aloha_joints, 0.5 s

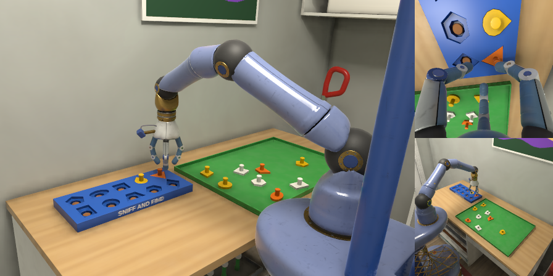R joints -24 54 -31 70 28 62 29, 638 68 84, 1 -1 -100, 79 -62 1, 45, tips 0 -31 147, 27 15 147, -26 15 146. Torso joints 470. Base. Camera -253 738 553, 68 -66 -32, -68 -73 5
[-0.415, 0.944, -0.538, 1.229, 0.481, 1.083, 0.511, 0.32, 0.000, -0.031, 0.147, 0.027, 0.015, 0.147, -0.026, 0.015, 0.146, 0.470, 0.000, 0.000, 0.000]

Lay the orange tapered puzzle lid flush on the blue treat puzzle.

[-0.248, 0.805, -0.498, 1.482, 0.415, 0.957, -0.044, 0.32, 0.000, -0.031, 0.147, 0.027, 0.016, 0.147, -0.027, 0.015, 0.147, 0.471, 0.000, 0.000, 0.000]
